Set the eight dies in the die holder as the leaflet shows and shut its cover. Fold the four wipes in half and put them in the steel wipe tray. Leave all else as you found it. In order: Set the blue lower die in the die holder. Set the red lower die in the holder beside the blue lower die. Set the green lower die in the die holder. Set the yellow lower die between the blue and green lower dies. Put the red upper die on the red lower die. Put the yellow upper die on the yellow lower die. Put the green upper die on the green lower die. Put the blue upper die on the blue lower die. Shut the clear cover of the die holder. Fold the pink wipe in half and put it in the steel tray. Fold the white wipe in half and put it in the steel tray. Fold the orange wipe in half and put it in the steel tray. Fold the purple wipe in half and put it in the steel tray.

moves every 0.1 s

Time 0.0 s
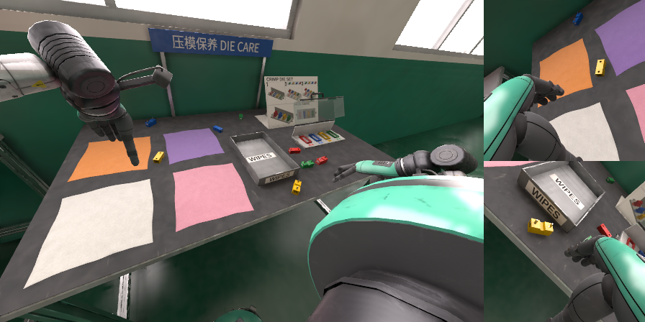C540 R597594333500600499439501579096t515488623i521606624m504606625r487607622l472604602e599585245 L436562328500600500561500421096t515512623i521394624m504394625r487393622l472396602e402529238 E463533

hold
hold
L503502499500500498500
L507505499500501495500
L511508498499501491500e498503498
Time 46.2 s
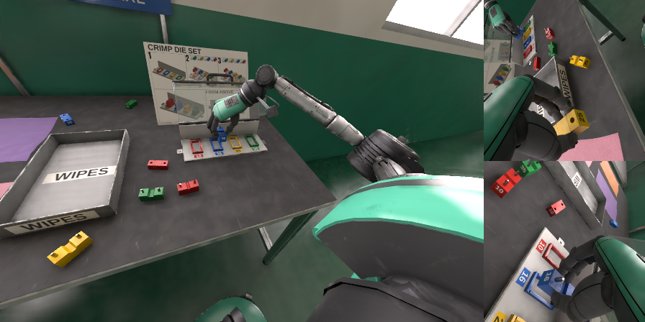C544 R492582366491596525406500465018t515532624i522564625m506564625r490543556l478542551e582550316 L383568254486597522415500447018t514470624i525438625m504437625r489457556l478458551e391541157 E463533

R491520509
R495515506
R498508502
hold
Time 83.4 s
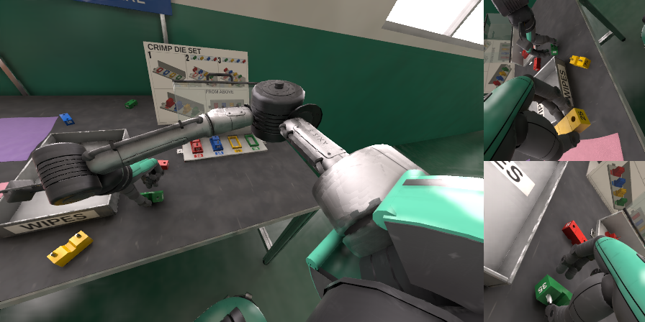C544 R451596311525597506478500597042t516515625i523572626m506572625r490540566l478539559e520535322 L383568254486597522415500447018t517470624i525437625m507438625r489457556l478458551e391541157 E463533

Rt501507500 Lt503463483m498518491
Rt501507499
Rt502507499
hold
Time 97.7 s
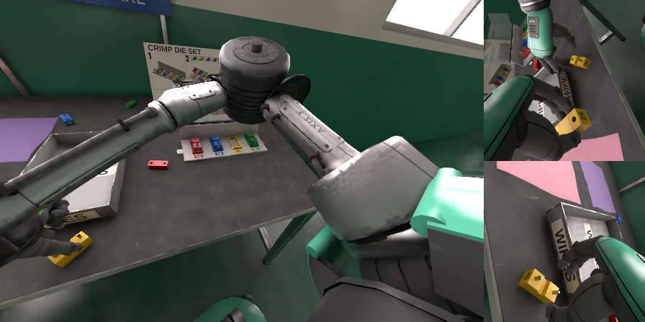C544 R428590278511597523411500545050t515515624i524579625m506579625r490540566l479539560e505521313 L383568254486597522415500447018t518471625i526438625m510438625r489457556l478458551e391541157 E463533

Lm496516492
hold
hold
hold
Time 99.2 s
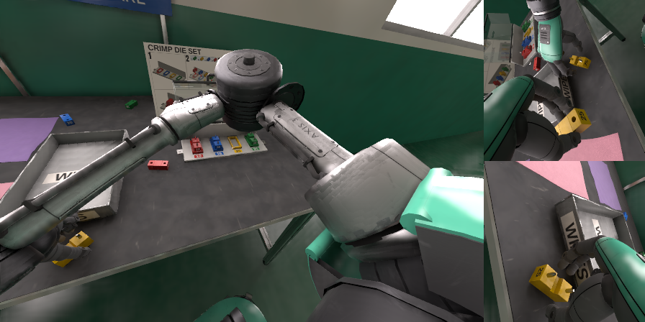C544 R428597278511597523410500545050t515515624i524579625m506579625r490540566l479539560e504525313 L383568254486597522415500447018t518471624i525438625m508438625r489457556l478458551e391541157 E463533

hold
hold
Rt500505500i500495500m500495500
hold
Rm500495500
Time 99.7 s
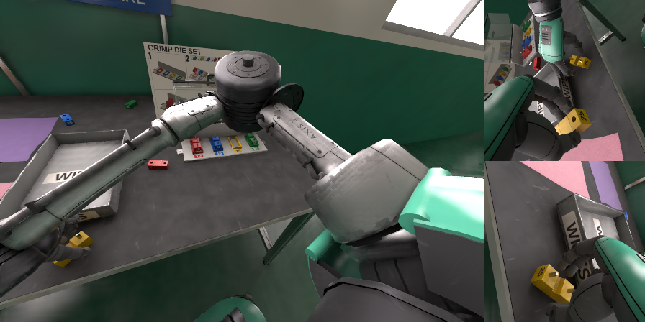C544 R428597278511597523410500545043t515518624i524576625m506576625r490540566l479539560e504525313 L383568254486597522415500447018t518471624i525438625m508438625r489457556l478458551e391541157 E463533

Rt500504500i500495500m500495500
Rt500503500m500495500
Rt500503500i500496500m500495500
Rt500503500i500496500m500495500
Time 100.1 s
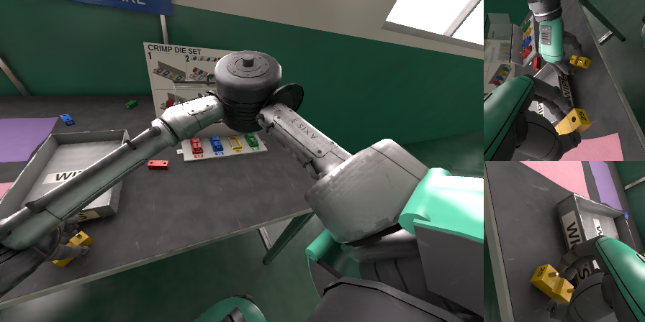C544 R428597278511597523410500545034t515522624i524571625m506570625r490540566l479539560e504525313 L383568254486597522415500447018t518471624i525438625m508438625r489457556l478458551e391541157 E463533

Rt500504500i500496500m500495500 Lt503462482
Ri500496500m500495500
Rt500504500i500496500m500495500
Rt500504500i500496500m500495500
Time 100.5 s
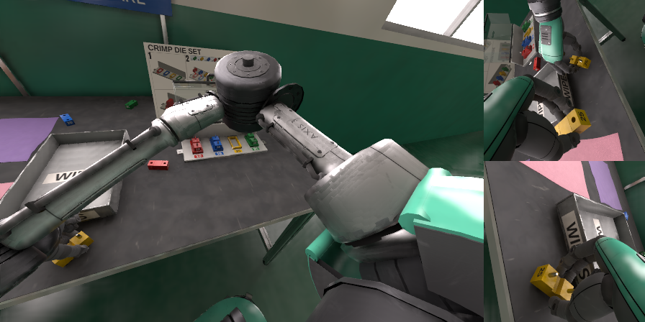C544 R428597278511597523410500545025t515525624i524566625m506565626r490540566l479539560e504525313 L383568254486597522415500447018t517471624i525438625m508438625r489457556l478458551e391541157 E463533

Rt500504500i500496500m500499499
Rt500504500i499496500m500500499
Rt500501500i499500500m500498499
Rt501515496i499494498m499490497r500500499l500500499
Rt502528489i498486495m499484493r500500497l500500497
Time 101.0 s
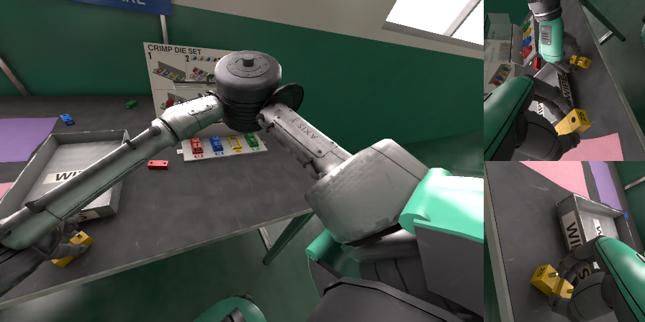C544 R428597278511597523410500545021t515528624i524564625m506563625r490540566l479539560e504525313 L383568254486597522415500447018t517471624i525438625m508438625r489457556l478458551e391541157 E463533

Rt504537483i497481493m499480491l501500497
Rr500500497
Rt504536483i497481493m499480491r500500497l501501497
hold
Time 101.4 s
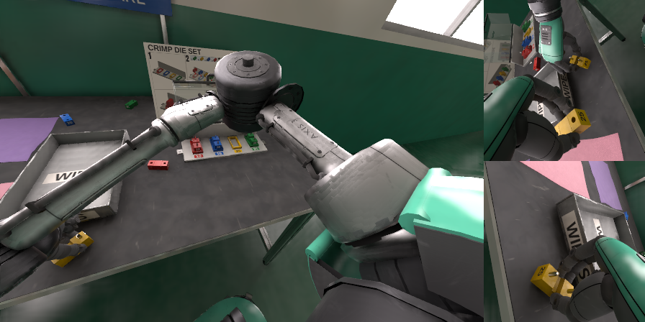C544 R428597278511597523410500545018t516530624i523563625m507562625r491540562l479539556e504525313 L383568254486597522415500447018t517471624i525438625m508438625r489457556l478458551e391541157 E463533

Rr500500497
Rm498480490r500500497l500500498
hold
R501494500r499501497l500500498
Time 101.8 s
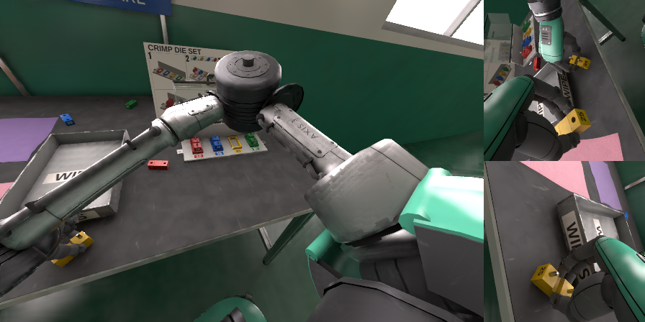C544 R428597278511597523410500544018t516530624i523563625m506562625r491540558l479540553e504525313 L383568254486597522415500447018t517471624i525438625m508438625r489457556l478458551e391541157 E463533

R501482500
R501470501e505484500
R504463503t503536483r500501499l500501499e509479501
R511468511500498500500
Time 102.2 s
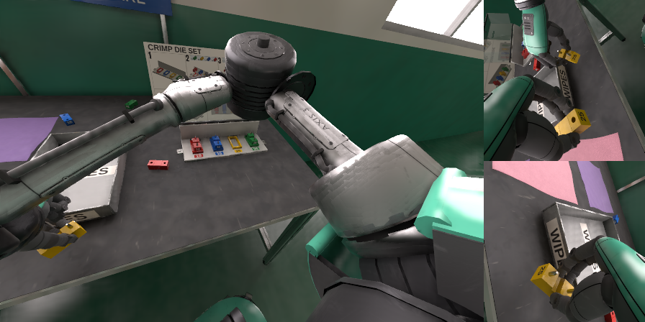C544 R429585279511597523410499544018t516530624i523563625m506562625r490541557l479540552e507519314 L383568254486597522415500447018t517471624i525438625m508438625r489457556l478458551e391541157 E463533

R521481522500494500500
R529493531500491500500r500502499l500501499
R532498535500490500500
R532500535500490500500e556501517
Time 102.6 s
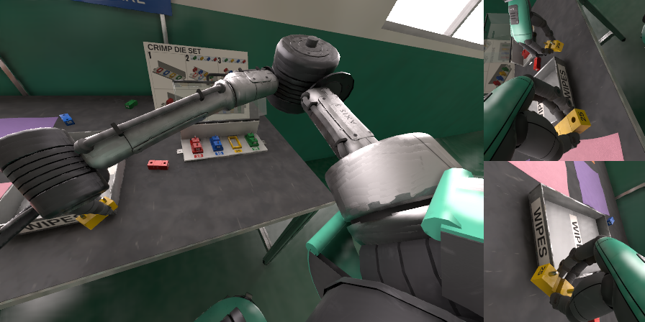C544 R441582292508597524405499532018t516530624i523563625m506562625r490543556l478542551e525518322 L383568254486597522415500447018t517471624i525438625m508438625r489457556l478458551e391541157 E463533

R532500534500490500500e558501512
R532499534500491500500t502535483e557504507
R532498535500491500500e558508503
R532499536500490499500e559509499
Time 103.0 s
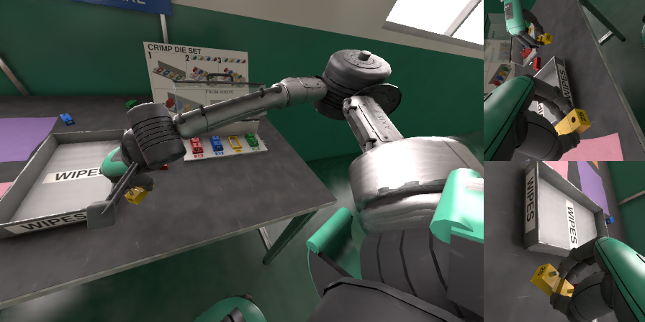C544 R454582307504597525402499519018t515530624i523563625m506562625r490543556l478542551e550520325 L383568254486597522415500447018t517471624i525438625m508438625r489457556l478458551e391541157 E463533

R532499536500490500500e557510494
R533499535500491500500e552509489
R533500535500491500500
R532498535500490500500
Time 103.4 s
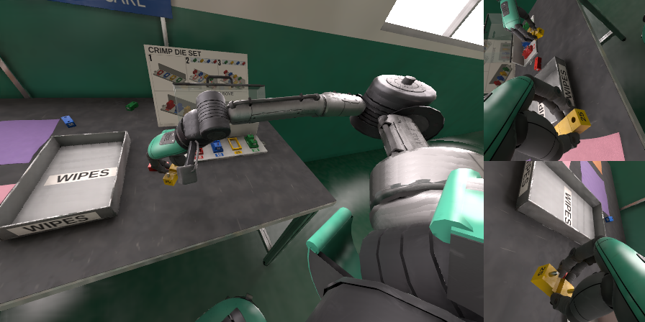C544 R467584322500597525400499505018t515530624i523563625m506562625r490543556l478542551e572525322 L383569254486597522415500447018t517471624i525438625m508438625r489457556l478458551e391542157 E463533

R533502534500490499500
R532499536500490499500
R532499536500490500500
R532499535500490500500
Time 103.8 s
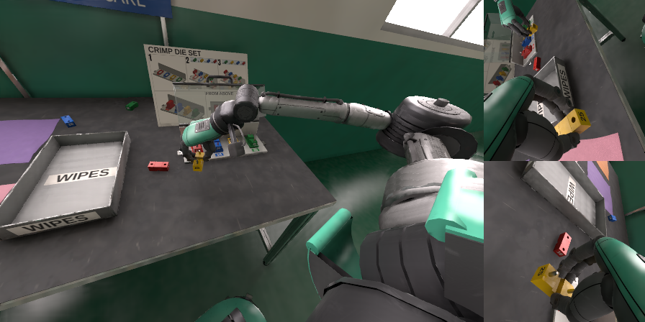C544 R480584337496597525400499490018t515530624i523563625m506562625r490543556l478542551e587530315 L383569254486597522415500447018t517471624i525438625m508438625r489457556l478458551e391542157 E463533

R533499535500490500500
R532499535500490500500t502535484
R531499534500490500500
R531499534501490499500
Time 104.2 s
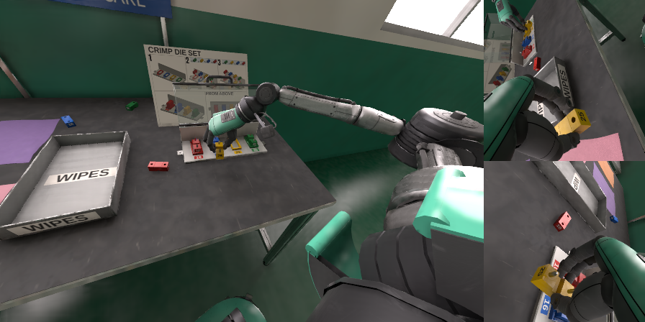C544 R493584352493597524403498476018t515530624i523563625m506562625r490543556l478542551e593533310 L383569254486597522415500447018t517471624i525438625m508438625r489457556l478458551e391542157 E463533

R532499535501490499500
R531499535500490500500
R529500535500490500500
R519503537500493500500
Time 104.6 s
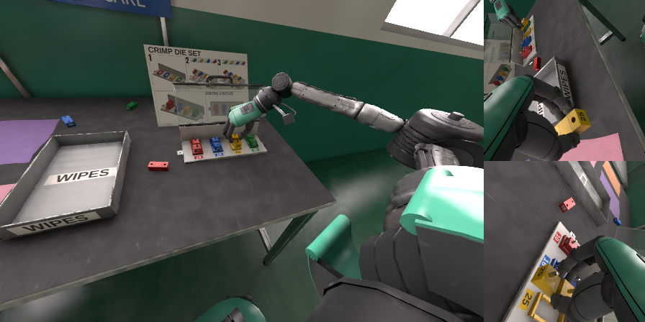C544 R506584367489597523407498463018t515530624i523563625m506562625r490543556l478542551e593533311 L383569254486597522415500447018t517471624i525438625m508438625r489457556l478458551e391542157 E463533

R504508538e478495517
R494513532
R493516521
R497513509
